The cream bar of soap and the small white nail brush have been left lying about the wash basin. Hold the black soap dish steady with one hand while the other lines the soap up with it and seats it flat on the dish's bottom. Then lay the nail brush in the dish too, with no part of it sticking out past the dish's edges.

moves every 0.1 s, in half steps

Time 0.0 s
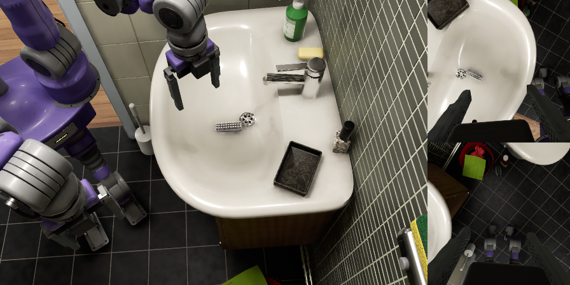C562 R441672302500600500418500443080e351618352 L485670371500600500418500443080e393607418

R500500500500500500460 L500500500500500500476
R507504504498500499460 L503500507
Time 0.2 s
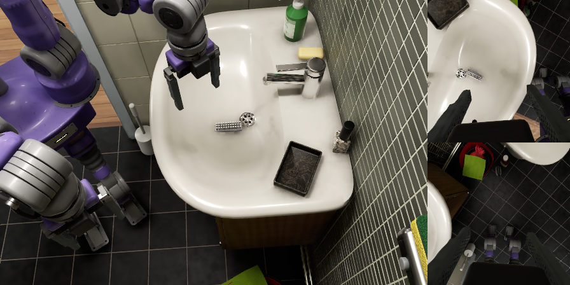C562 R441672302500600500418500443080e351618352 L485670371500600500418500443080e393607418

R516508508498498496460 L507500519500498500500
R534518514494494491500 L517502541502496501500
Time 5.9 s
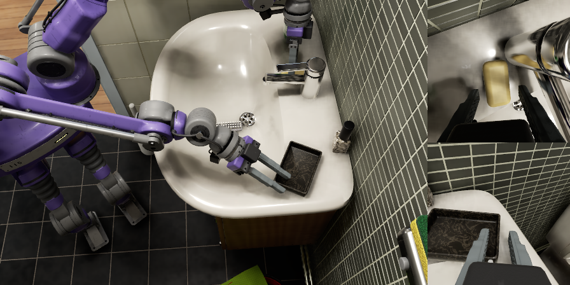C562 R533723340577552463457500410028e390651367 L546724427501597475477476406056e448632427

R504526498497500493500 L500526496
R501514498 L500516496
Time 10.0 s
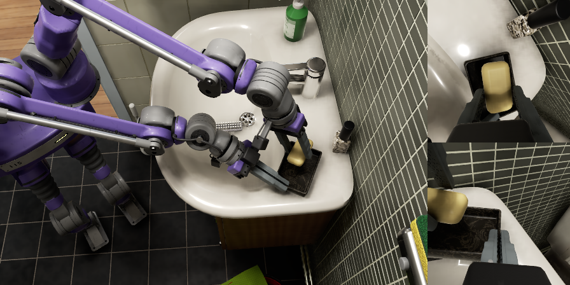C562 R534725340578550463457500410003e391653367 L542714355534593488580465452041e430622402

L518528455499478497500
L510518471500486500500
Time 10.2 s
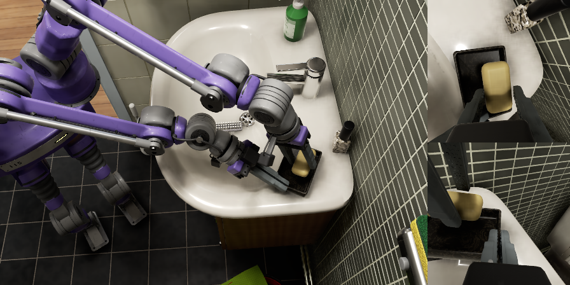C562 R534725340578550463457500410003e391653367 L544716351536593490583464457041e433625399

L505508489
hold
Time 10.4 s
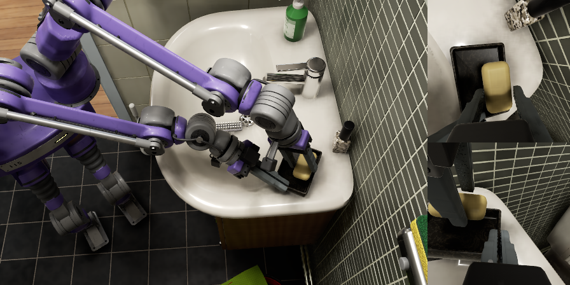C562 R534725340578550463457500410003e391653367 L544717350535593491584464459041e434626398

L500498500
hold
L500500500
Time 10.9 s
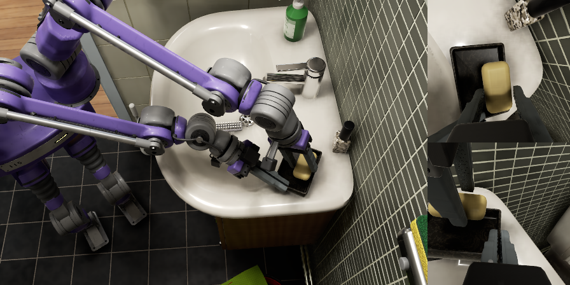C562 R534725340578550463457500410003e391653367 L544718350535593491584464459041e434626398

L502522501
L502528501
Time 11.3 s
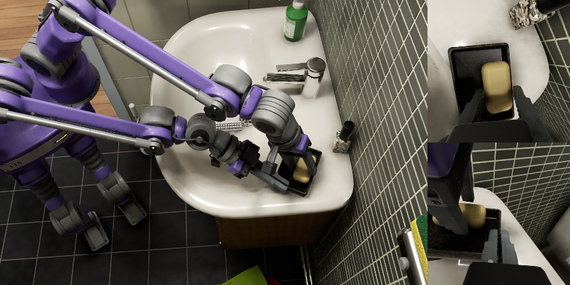C562 R534725340578550463457500410003e391653367 L545723350535593491584464459041e436628397

L500518500
L500510500
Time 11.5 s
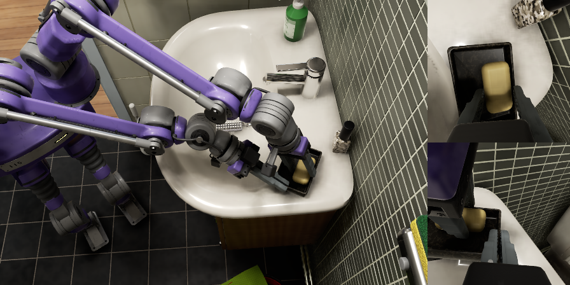C562 R534725340578550463457500410003e391653367 L545725350535593491584464459041e437629397

hold
hold
L500502500500500500510
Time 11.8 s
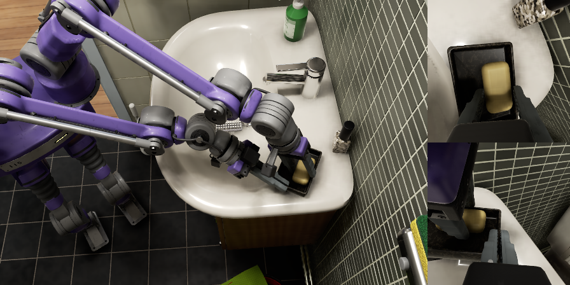C562 R534725340578550463457500410003e391654367 L545725350535593491584464460041e437629397

L500502500500500500505
hold
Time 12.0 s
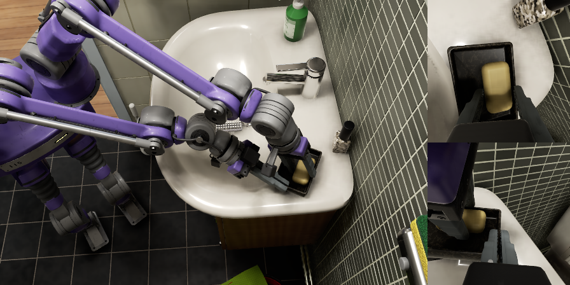C562 R534725340578550463457500410003e391654367 L545726350535593491584464460050e437629397

L500502500
hold
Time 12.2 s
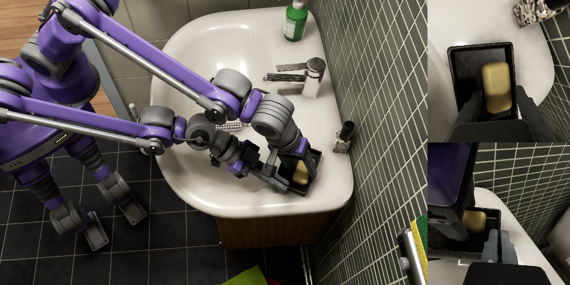C562 R534725340578550463457500410003e391653367 L545726350535593491584464460046e437629397

hold
L500496500
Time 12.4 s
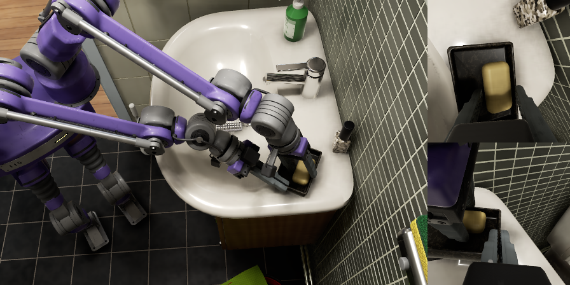C562 R534725340578550463457500410003e391653367 L545726350535593491584464460046e437629397

L497488501
L494476506
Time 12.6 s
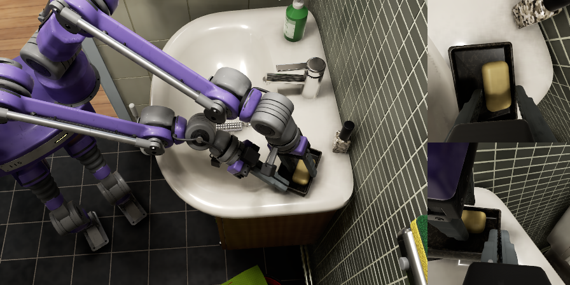C562 R534725340578550463457500410003e391653367 L544724350535593491584464460046e436628397

L492464514502504501500
L489458530503512502493
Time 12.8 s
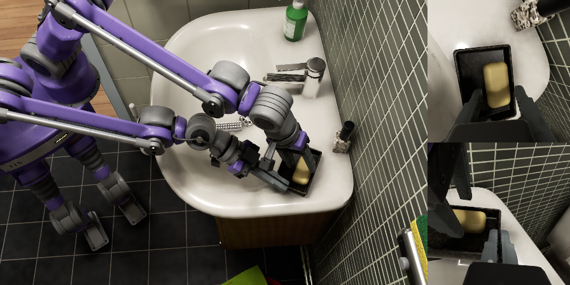C562 R534725340578550463457500410003e391654367 L543720352535593491583465457046e435626398

L482460552505520503500
L474468571507526504500
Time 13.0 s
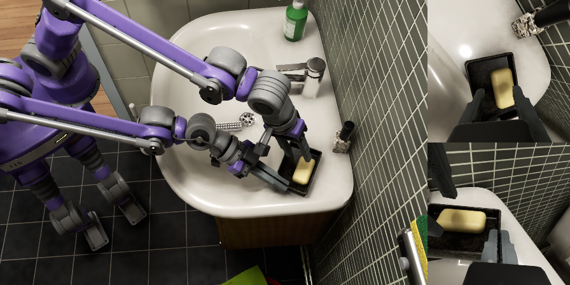C562 R534725340578550463457500410003e391654367 L541716358533594490580467450039e432623401

L465482584509532505500
L461498588510534506500
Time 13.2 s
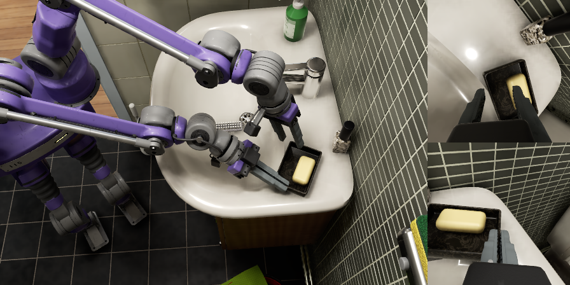C562 R534725340578550463457500410003e391654367 L537714368530595489573470439039e428620405

L457510586510536506500
L453522581512536507500
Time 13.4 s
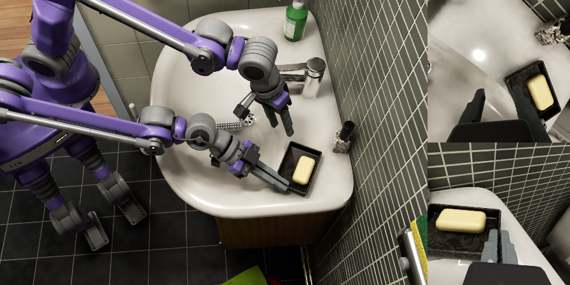C562 R534725340578550463457500410003e391654367 L532716377526596489565474429039e425617408

L447534576513536506500
L446544570513536506500
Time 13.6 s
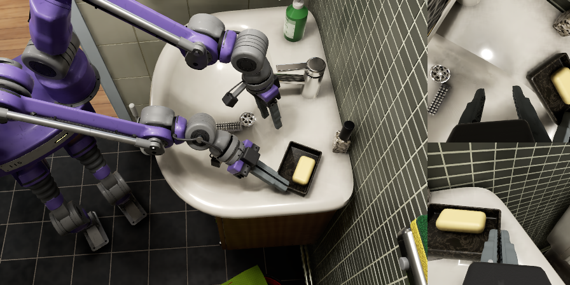C562 R534725340578550463457500410003e391653367 L528719383524597490558478422039e423616410

L445550565513536506500
L441558558513534506500
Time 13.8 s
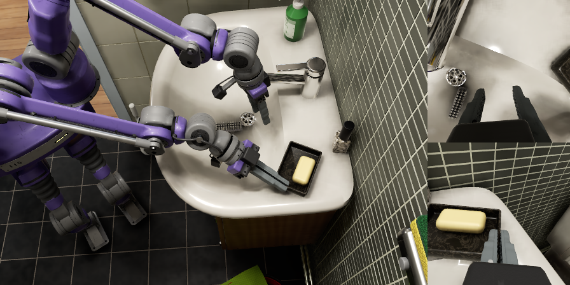C562 R534725340578550463457500410003e391654367 L521726392520598492544483412039e421615412

L438562552514534504500
L438564544514536504500
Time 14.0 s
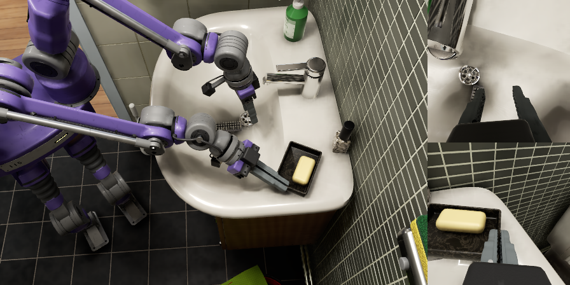C562 R534725340578550463457500410003e391653367 L514733397518598494533488406039e421614412

L439564535514536504500
L442562526514534504500
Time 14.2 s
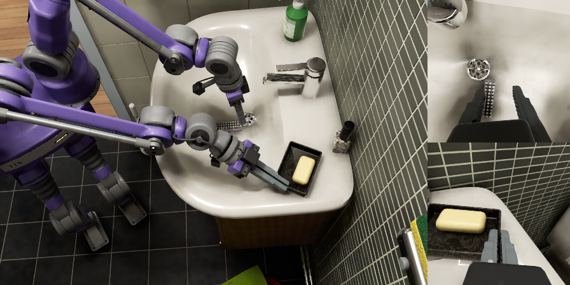C562 R534725340578550463457500410003e391653367 L507740401517599497520493402039e422615412

L447554517512530503500
L458542512509524501500
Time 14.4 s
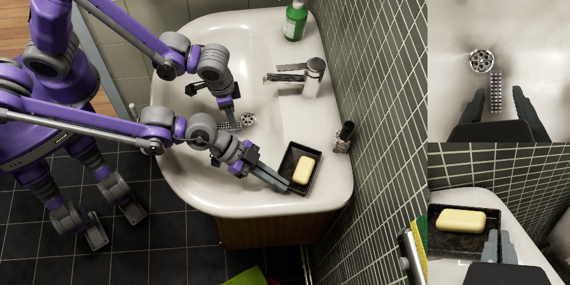C562 R534725340578550463457500410003e391653367 L503744402516599499511497401039e423615412

L471528506506516501500
L483516501503510502500
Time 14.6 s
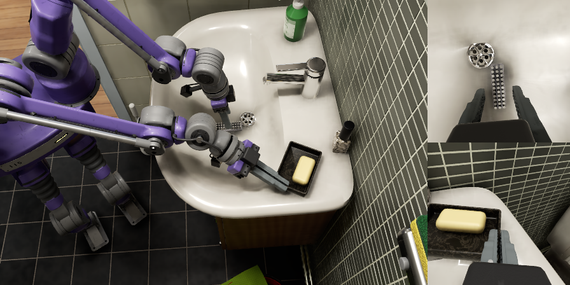C562 R534725340578550463457500410003e391653367 L499748403516599500504499400039e424616411

hold
hold
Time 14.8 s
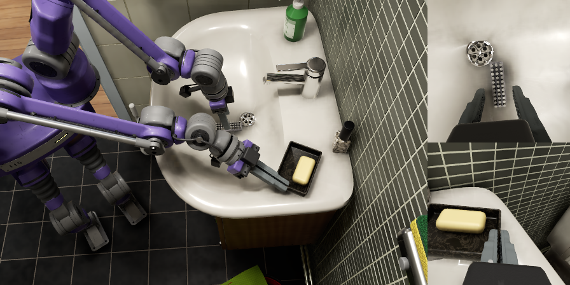C562 R534725340578550463457500410003e391653367 L499748403515599500503500400039e424616411

hold
L502510501
L502520501501500503500
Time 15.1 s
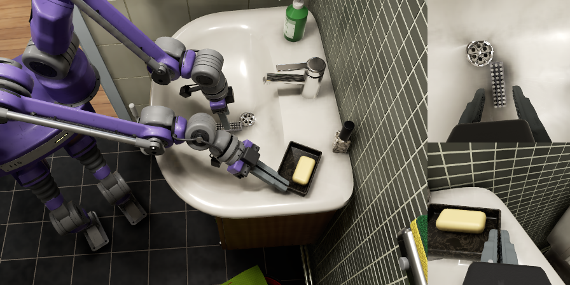C562 R534725340578550463457500410003e391654367 L499749403515599500503500400039e425616411

L504528500
L504530500
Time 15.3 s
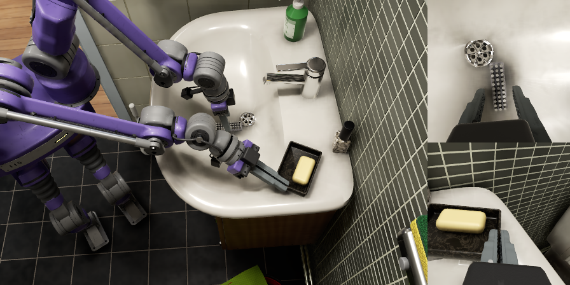C562 R534725340578550463457500410003e391653367 L499751403514599500503500400039e428618411

L504524500
L502514501
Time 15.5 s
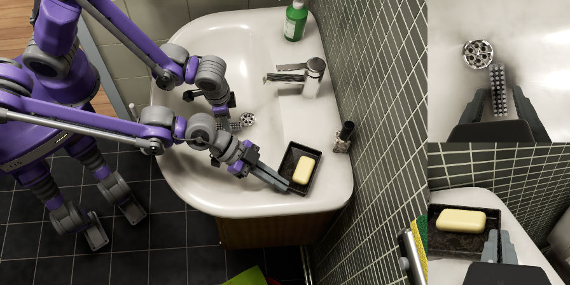C562 R534725340578550463457500410003e391653367 L500755403514599500503500400039e431620410

L500506500
L500502500
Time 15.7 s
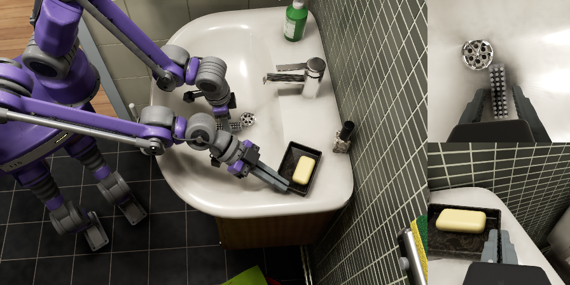C562 R534725340578550463457500410003e391653367 L500756403514599500503500400039e431620410

hold
L500500500502500501461
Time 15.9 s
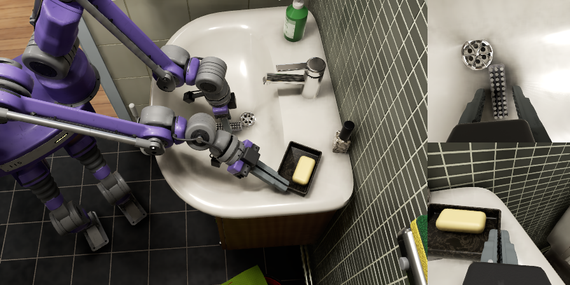C562 R534725340578550463457500410003e391653367 L500756403514599501503500400039e431620410

hold
hold
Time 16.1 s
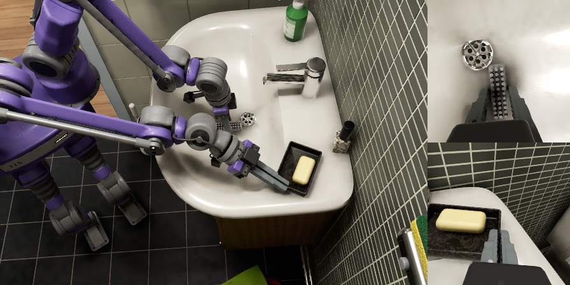C562 R534725340578550463457500410003e391653367 L500756403514599501503501400022e431620410

hold
hold
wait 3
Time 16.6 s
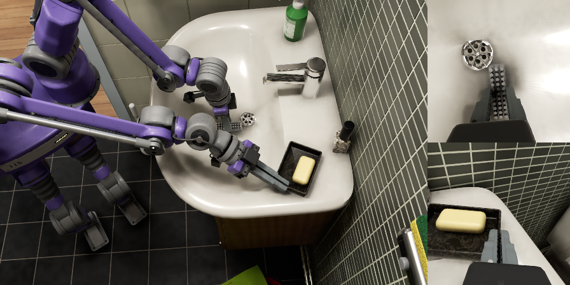C562 R534725340578550463457500410003e391653367 L500756403514599501503501400020e431620410

L500494500
L501486498500498500500
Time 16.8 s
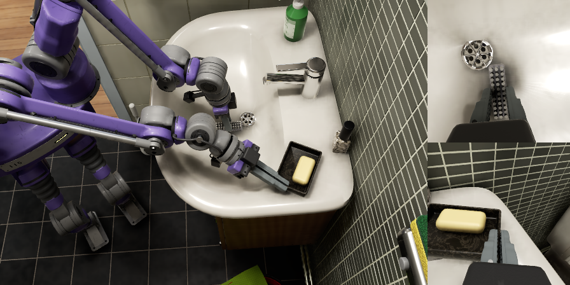C562 R534725340578550463457500410003e391653367 L500755403514599501503501400020e431620410

L508472495499494502500
L517460491498488503500
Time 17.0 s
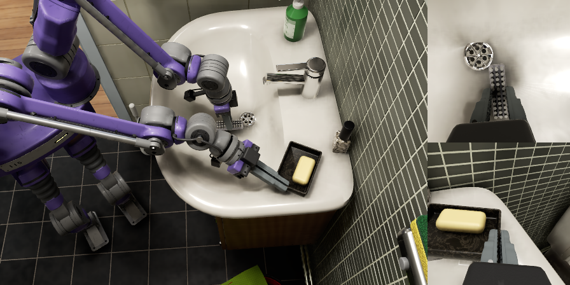C562 R534725340578550463457500410003e391654367 L501751402513599501506500400020e429619410

L531450484497480505500
L543444479495474504500
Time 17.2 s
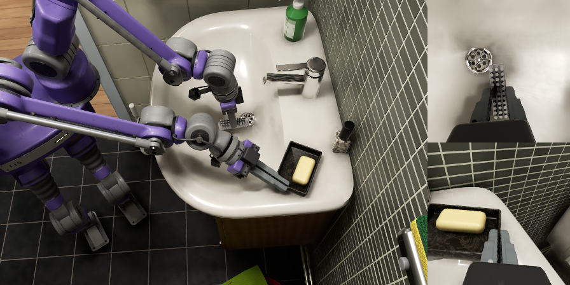C562 R534725340578550463457500410003e391654367 L505745400511599501514499401020e427618411

L550440472495470504500
L551438470494466506500
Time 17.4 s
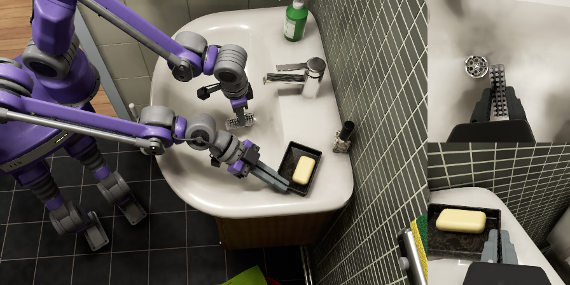C562 R534725340578550463457500410003e391654367 L510739397509600500526498403020e426617411

L550436467496464507500
L550436465495464504500
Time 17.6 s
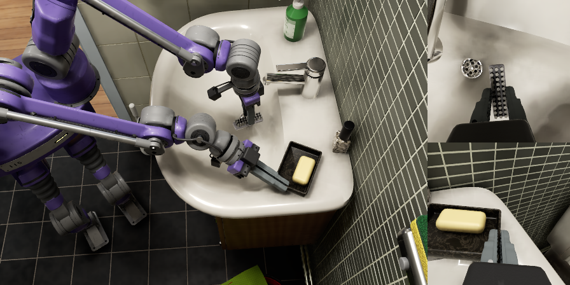C562 R534725340578550463457500410003e391654367 L516732393506600500539498408020e427617410

L545438460495466504500
L543440456495466504500
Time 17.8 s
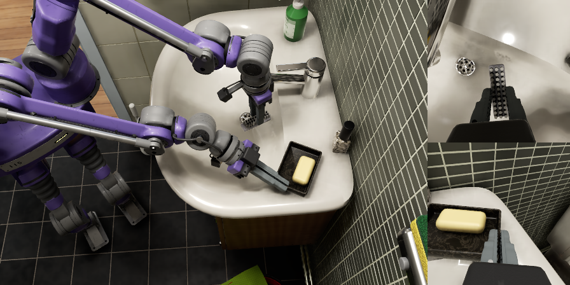C562 R534725340578550463457500410003e391653367 L520725389504600499550497414020e427618410

L542444453498464503500
L540450449498464503500
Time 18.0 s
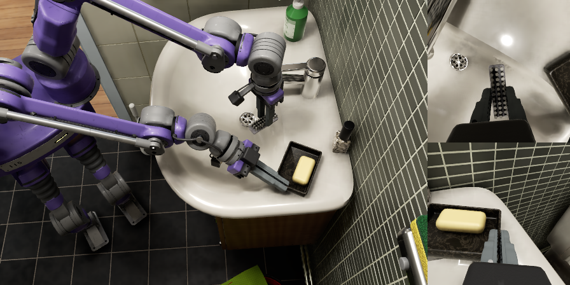C562 R534725340578550463457500410003e391653367 L524720385503600499559497419020e429619409

L539458444498466503500
L536466440499464502500
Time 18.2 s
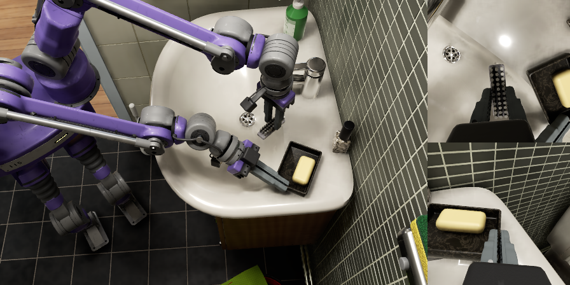C562 R534725340578550463457500410003e391653367 L529715378502600498572498430020e432621407

L536480433499464502500
L534490429499466502500
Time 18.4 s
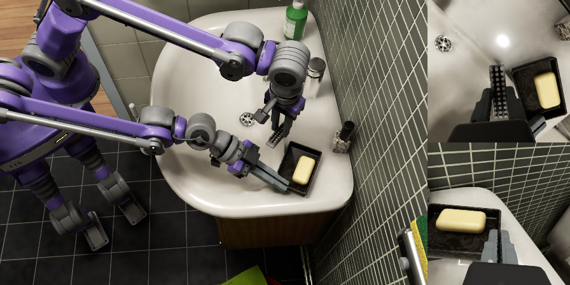C562 R534725340578550463457500410003e391653367 L533713370501600499580498441020e435625404

L531500430501468503500
L527508437502472501500
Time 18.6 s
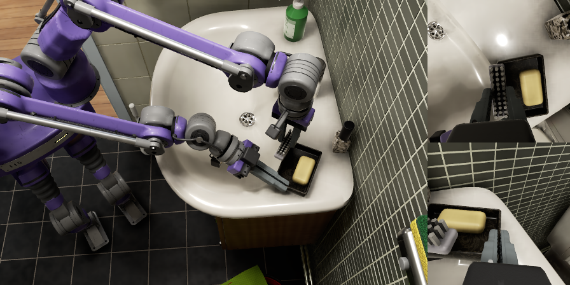C562 R534725340578550463457500410003e391653367 L535713364500600499585499448020e440629401

L519512453500480500500
L511510470500488500500
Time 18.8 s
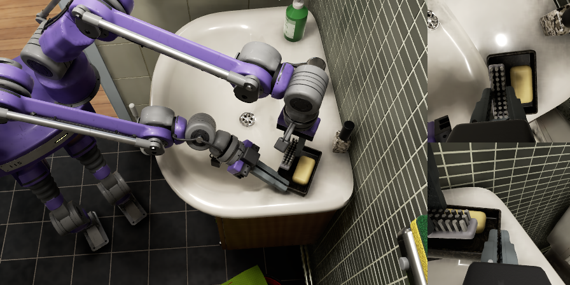C562 R534725340578550463457500410003e391653367 L538714358500600500590500456020e443633398

L504504486
hold
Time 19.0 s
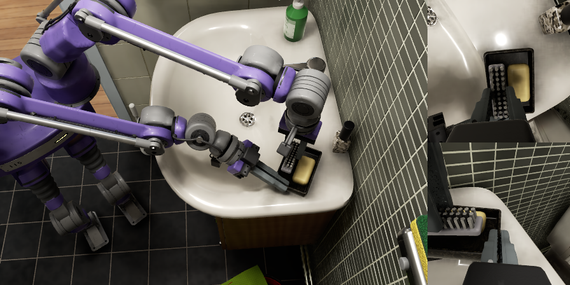C562 R534725340578550463457500410003e391653367 L538715357500600500590500457020e444635398

L500500500
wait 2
L500506500
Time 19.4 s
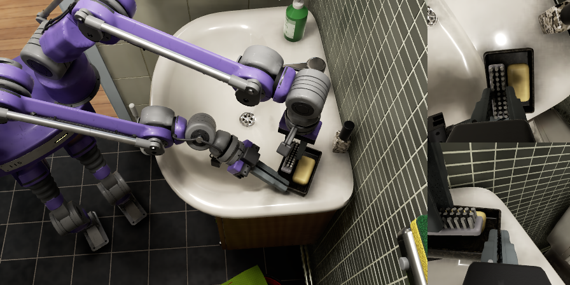C562 R534725340578550463457500410003e391653367 L538715357500600500590500457020e444634398

L500514500
L500524500
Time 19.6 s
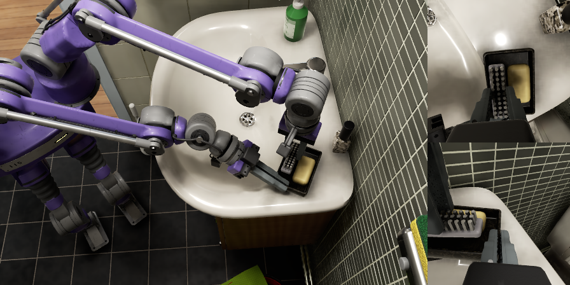C562 R534725340578550463457500410003e391653367 L538716357500600500590500457020e444635397

L500530500
L500530500
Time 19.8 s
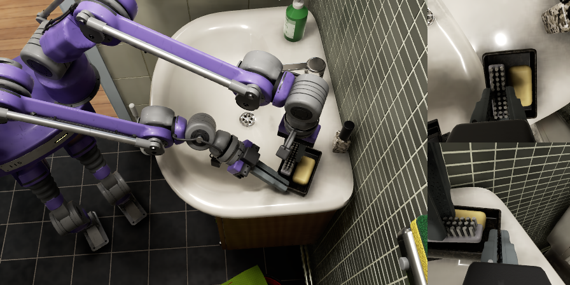C562 R534725340578550463457500410003e391653367 L538719357500600500590500457020e444635397

L500526500
L500518500
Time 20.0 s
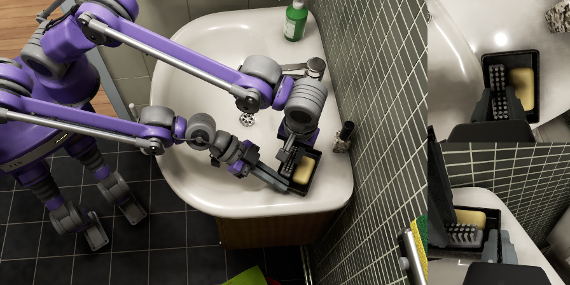C562 R534725340578550463457500410003e391653367 L538722357500600500590500457020e445636397

L501510498
hold
